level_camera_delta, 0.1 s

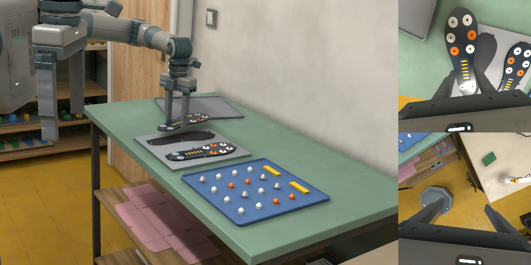R -216 274 742, 0 100 0, -6 0 -100, 128. L -45 533 1501, 0 100 1, 80 0 -60, 59. Base. Camera 595, 2 36 93, 100 -7 0

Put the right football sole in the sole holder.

R500500500500500500500 L488517447500537501490 B500500500
